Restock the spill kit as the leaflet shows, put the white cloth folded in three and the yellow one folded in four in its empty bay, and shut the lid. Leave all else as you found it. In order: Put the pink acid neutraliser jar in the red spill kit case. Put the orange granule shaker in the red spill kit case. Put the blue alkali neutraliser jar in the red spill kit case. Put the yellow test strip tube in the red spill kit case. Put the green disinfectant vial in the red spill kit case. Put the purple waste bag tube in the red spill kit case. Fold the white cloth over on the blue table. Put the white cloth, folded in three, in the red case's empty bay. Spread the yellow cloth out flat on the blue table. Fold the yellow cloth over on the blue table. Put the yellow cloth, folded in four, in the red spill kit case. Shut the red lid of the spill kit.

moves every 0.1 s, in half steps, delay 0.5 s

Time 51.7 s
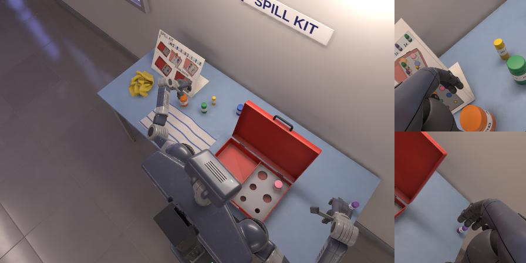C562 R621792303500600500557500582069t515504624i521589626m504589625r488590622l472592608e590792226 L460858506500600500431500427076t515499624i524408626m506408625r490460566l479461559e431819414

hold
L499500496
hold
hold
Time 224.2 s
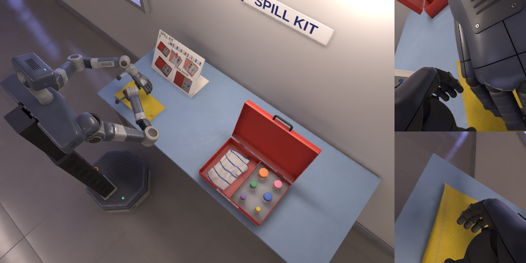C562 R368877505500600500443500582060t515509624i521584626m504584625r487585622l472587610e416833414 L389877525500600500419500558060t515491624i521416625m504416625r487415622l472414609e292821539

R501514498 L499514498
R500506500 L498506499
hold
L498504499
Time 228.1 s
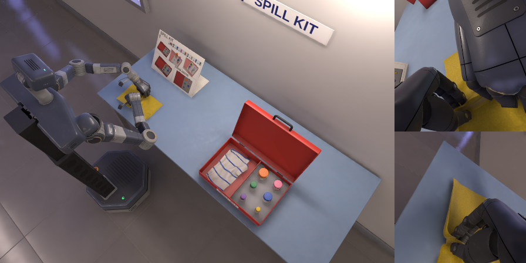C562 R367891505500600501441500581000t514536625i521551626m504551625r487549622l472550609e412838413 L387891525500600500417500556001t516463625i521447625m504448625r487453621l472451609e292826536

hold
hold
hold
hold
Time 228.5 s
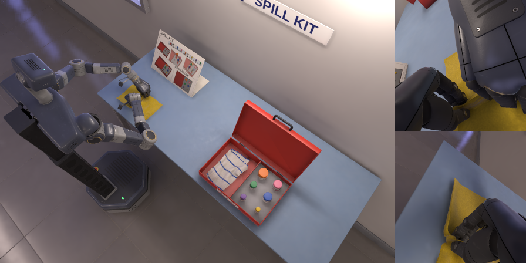C562 R367891505500600501441500581000t514537624i521551626m504551625r487548622l472549609e412838413 L387891524500600500417500556000t515461625i521446626m505447625r487453621l472451609e292826536

R497484497498500499500e509488505 L498484501
R497462497e514480508 L498462501
R499450498e514480508 L498448501
R497452497e512482508 L496450499
R497470497 L498468499i497521490
hold
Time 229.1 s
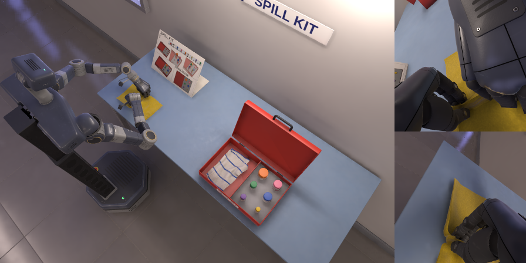C562 R367891505500600501441500581000t514537624i521551626m504551625r487548622l472549609e412838413 L387891525500600500417500556000t516461625i522447626m505447625r487453621l472451609e292827536

L500496500t504464480
Li498522490
Lm500511495
hold
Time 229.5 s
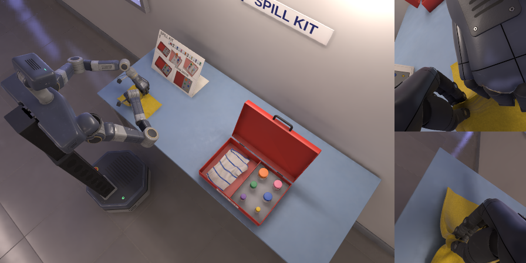C562 R367882505501600500441500581000t514537624i521551626m504551625r487548622l472549609e415834414 L387882525500600500417500556000t516460624i522446626m505446625r487453621l472451609e290822539

hold
hold
hold
hold
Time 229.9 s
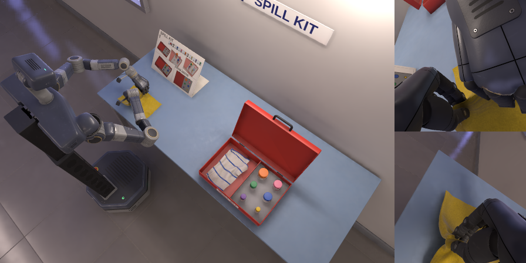C562 R367880505500600500441500581000t514537624i521551626m504551625r487548622l472549609e415834414 L387880525500600500417500556000t516460624i522446626m505446625r487453621l472451609e290822539

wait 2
R499460498 L500460500
R499422498 L500422500e501460519
R496410499 L498408501e500452521
R494412500 L495408503e499456516
R489418509 L488414513e496460513
R482430520 L481426524e486464513
R472446532500498500500 L471442535500498500500
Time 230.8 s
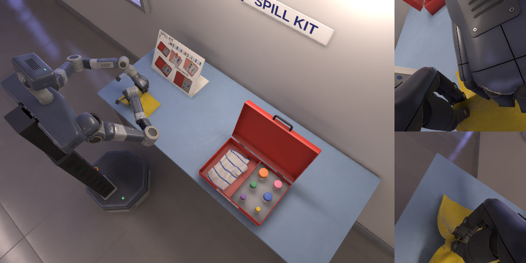C562 R367874505500600500441500581000t514537624i521551626m504551625r487548622l472549609e416833415 L387875525500600500417500556000t516459624i522446626m505446626r487453621l472451609e290821540

R464460540 L465456544
R460472545500498500500e485472560 L462470547500498500500
R462480545e482474557 L461476549500496500500
R462484545500498500500e476480556 L459480551
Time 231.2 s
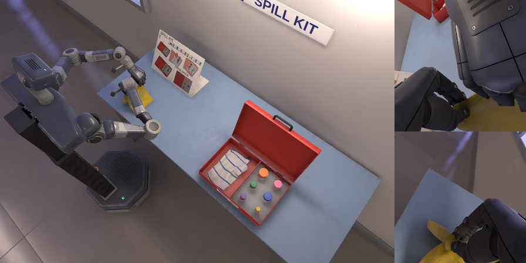C562 R366856507501600500441500581000t514537624i521551626m504551625r487548622l472549609e420824421 L385856527500600500417500556000t516459624i522445626m505446626r487453621l472451609e289811544

R463486542e476484549 L462482547500498500500
R478492525 L477488529
R492500506502500501500
hold
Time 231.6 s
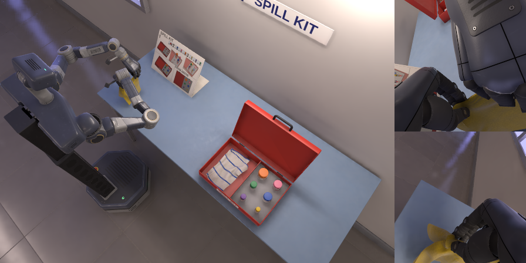C562 R358847517501600500439501579000t514537624i521551626m504551625r487548622l472549609e417816436 L377848538500600500416500554000t516459624i522445626m505446626r487453621l472451609e281806546

hold
hold
B500497500
B500491500
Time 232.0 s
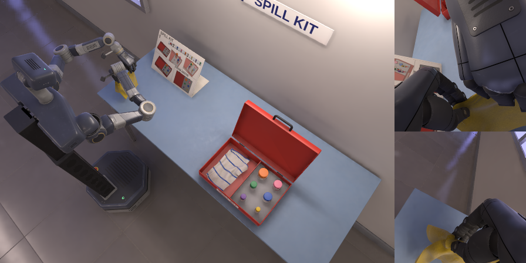C562 R352845524501600499439501579000t514537624i521551626m504551625r487548622l472549609e414813443 L371846544500600499416500554000t516459624i522445626m505446626r487453621l472451609e277806546

L501498498 B500484500
B500478500
R507500491 B501472500
B501466499
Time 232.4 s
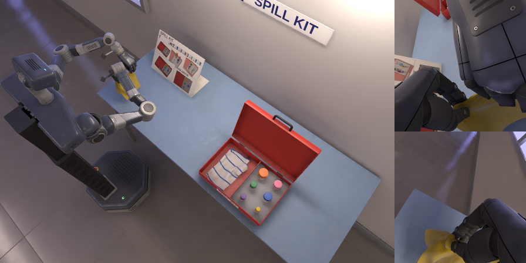C562 R353845524501600500439500579000t514537624i521551626m504551625r487548622l472549609e414813443 L372845544500600500416500554000t516459624i522445626m505446626r487453621l472451609e277806546

B500460499
B500455500
B501450500
B501446499
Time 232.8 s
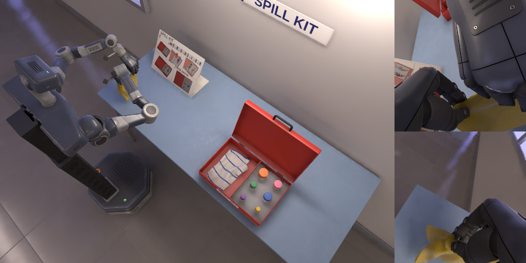C562 R358845518501600500439500579000t514537624i521551626m504551625r487548622l472549609e418813439 L377846539500600500416500554000t516459624i522445626m505446626r487453621l472451609e282806542

B501441499
B501438499
B501435500
B501433499
